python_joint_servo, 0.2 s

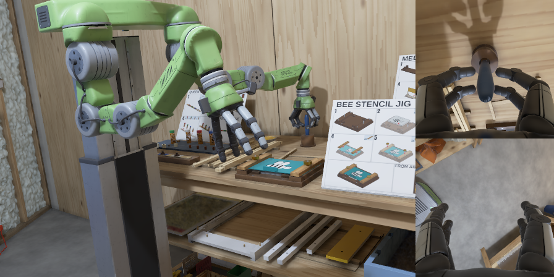R joints 0 -5 83 52 57 -145 85, 580 -196 247, 34 0 -94, 83 -47 30, 126, tips 18 -74 147, 18 74 147, -18 74 147, -18 -74 147. L joints 74 43 35 17 142 116 -121, 242 770 84, 0 0 -100, 99 -14 0, 31, tips 18 24 130, 18 -23 131, -18 -23 131, -18 23 131. Torso joints 748. Base. Camera 1096 -904 461, -64 74 -20, 77 63 -10
right.servo_j([0.002, -0.081, 1.456, 0.916, 1.003, -2.522, 1.489])
right.gripper.move(0.126)
right.move_thumb(0.018, -0.074, 0.147)
right.move_index(0.018, 0.074, 0.147)
right.move_middle(-0.018, 0.074, 0.147)
right.move_ring(-0.018, -0.074, 0.147)
left.servo_j([1.298, 0.750, 0.606, 0.290, 2.473, 2.019, -2.110])
left.gripper.move(0.031)
left.move_thumb(0.018, 0.024, 0.130)
left.move_index(0.018, -0.023, 0.131)
left.move_middle(-0.018, -0.023, 0.131)
left.move_ring(-0.018, 0.023, 0.131)
torso.move(0.748)
base.move(0.000, 0.000, 0.000)

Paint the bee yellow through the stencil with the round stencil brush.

left.servo_j([1.298, 0.747, 0.586, 0.299, 2.484, 1.997, -2.098])
left.gripper.move(0.032)
left.move_thumb(0.018, 0.025, 0.131)
left.move_middle(-0.018, -0.024, 0.131)
left.move_ring(-0.018, 0.024, 0.131)
